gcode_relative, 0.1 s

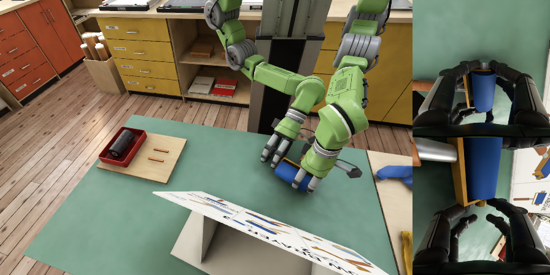R 449 -44 29, 61 -37 -70, 63 -32 71, 18, tips 18 -17 147, 18 17 147, -18 17 146, -18 -16 147. L 510 65 34, 0 0 -100, 84 -54 0, 15, tips 19 22 146, 18 -9 146, -18 -40 146, -18 36 146. Base. Camera 884 -123 603, -65 -20 -73, -21 97 -8

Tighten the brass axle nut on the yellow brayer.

T1 G91 G1 X0.9 Y-0.6 Z-0.9 A2.5 B5.0 C0.1 S2.7
T1 M100 (thumb) 0.0 4.8 -1.6
T1 M100 (index) 0.0 -4.4 -2.3
T1 M100 (middle) 0.0 -3.9 -2.0
T1 M100 (ring) 0.0 4.1 -2.0
T2 G91 G1 X0.0 Y0.0 Z0.0 A0.0 B0.0 C0.0 S0.3
